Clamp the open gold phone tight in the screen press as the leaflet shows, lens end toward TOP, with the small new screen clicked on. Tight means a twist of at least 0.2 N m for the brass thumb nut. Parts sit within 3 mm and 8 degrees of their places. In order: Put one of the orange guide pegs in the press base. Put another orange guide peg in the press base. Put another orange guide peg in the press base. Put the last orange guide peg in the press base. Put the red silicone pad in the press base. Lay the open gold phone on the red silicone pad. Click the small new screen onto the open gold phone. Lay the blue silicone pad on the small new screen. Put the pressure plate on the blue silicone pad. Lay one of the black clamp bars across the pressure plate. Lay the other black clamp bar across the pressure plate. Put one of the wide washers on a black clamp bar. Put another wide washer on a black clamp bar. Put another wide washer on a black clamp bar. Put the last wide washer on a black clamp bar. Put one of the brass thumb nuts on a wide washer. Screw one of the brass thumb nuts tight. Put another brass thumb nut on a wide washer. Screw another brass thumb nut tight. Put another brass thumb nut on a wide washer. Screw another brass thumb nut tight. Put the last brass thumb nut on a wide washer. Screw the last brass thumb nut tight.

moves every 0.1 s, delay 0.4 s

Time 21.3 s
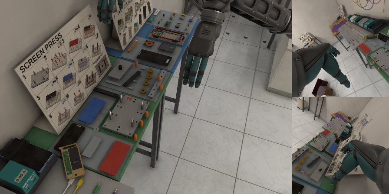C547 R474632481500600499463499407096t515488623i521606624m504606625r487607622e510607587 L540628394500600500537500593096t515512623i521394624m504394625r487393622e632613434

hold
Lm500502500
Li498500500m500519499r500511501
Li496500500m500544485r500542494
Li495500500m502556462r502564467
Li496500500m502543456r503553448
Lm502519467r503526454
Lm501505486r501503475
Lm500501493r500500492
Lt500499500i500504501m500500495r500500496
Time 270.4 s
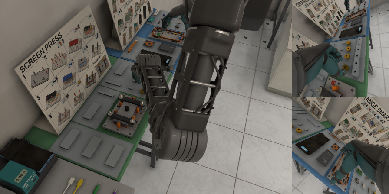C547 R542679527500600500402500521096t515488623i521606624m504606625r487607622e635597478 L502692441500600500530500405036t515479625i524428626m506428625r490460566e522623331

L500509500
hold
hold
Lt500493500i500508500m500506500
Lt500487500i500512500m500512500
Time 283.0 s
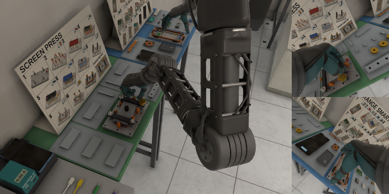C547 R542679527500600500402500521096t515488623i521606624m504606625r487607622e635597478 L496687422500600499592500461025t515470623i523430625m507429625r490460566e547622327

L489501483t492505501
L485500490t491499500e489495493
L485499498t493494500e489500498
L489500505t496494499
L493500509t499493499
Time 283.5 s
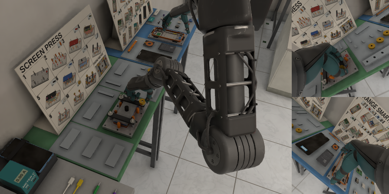C547 R542679527500600500402500521096t515488623i521606624m504606625r487607622e635597478 L499687417501600500592499461038t522483625i523430625m507429625r490460566e548618322

L497500512t501494499
L500499513t503495500
L504500512t505497500
L509501510t506499501
L512501508t507502501
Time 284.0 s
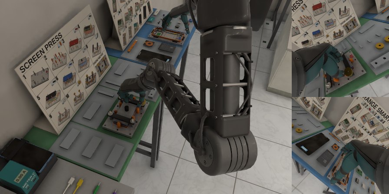C547 R542679527500600500402500521096t515488623i521606624m504606625r487607622e635597478 L493687416500600499592500461035t510480624i523430625m507429625r490460566e544619322

L515501504t507504501
L515501499t506507501
L514502493t503508501
L514501485t500510501
L513500480t498507501
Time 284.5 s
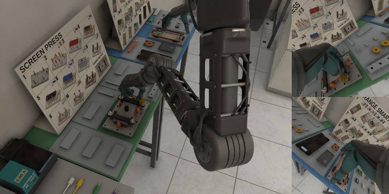C547 R542679527500600500402500521096t515488623i521606624m504606625r487607622e635597478 L494687422500600499592500461026t513470623i523430625m507429625r490460566e546622327

L508500484t496506501
L503500493t496500500
Lt497497499
hold
hold
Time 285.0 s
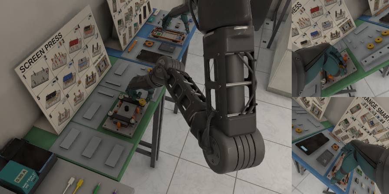C547 R542679527500600500402500521096t515488623i521606624m504606625r487607622e635597478 L501687417500600499592500461034t519479624i523430625m507429625r490460566e549618322

L489501497t500499500
L479501495
L478500497
L484499501
L489500507t501496500
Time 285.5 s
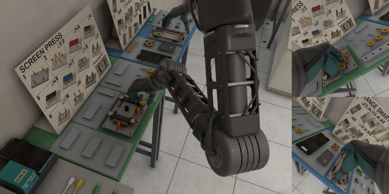C547 R542679527500600500402500521096t515488623i521606624m504606625r487607622e635597478 L502687416500600499592500461032t515477624i523430625m507429625r490460566e549617321

L493500510t502495500
L496500513e496509510
L501500513t503497500e498508510
L505500513e501508509
L510501511t505500500
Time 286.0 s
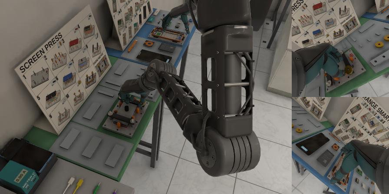C547 R542679527500600500402500521096t515488623i521606624m504606625r487607622e635597478 L493687415500600499592500461034t513479624i523430625m507429625r490460566e545618321

L512501507t505503500
L514501503t503505501
L513501499t501506501
L512501494t500508501
L508501488t498509501
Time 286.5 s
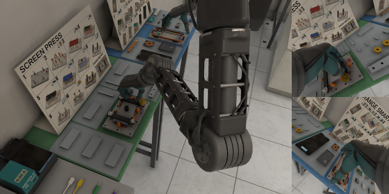C547 R542679527500600500402500521096t515488623i521606624m504606625r487607622e635597478 L493687421500600499592500461027t515472624i523430625m507429625r490460566e545622326

L502501482t496509501
L494501481t494508501
L489501483t491504501
L485500490t490498500
L485499499t493494499
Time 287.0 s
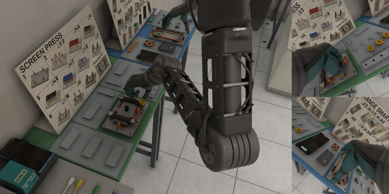C547 R542679528500600500402500521096t515488623i521606624m504606625r487607622e635597478 L499687421500600500592500461029t521474624i523430625m507429625r490460566e548621325

L490500506t497494499
L493500509t501495499
L496500511t503496500
L499500513t505496500
L505500513t506498500
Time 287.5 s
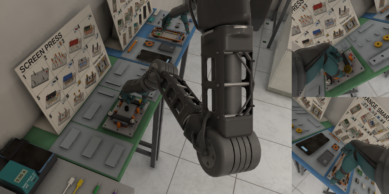C547 R542679527500600500402500521096t515488623i521606624m504606625r487607622e635597478 L494687415500600499592500461037t512482625i523430625m507429625r490460566e545617321

L509500511t507499500
L513501507t507502501
L514501503t506504501
L514501499t504506502
L512501494t502508502
